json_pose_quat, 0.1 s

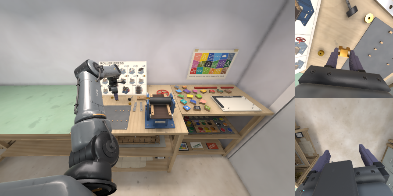R 420 -330 260, 0 0 -100, 0 -100 0, 94. L -19 860 63, 0 0 -100, 17 -99 0, 35. Base. Head 83 36. Camera 170 87 603, 10 80 -59, 99 -12 0
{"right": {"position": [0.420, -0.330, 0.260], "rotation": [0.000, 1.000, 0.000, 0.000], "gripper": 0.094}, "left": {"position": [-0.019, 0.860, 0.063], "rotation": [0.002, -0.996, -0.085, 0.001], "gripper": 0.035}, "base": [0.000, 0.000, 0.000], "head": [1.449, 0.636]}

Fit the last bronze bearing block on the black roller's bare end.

{"left": {"position": [0.011, 0.844, 0.096], "rotation": [0.000, -0.997, -0.076, 0.002], "gripper": 0.000}, "head": [1.448, 0.637]}
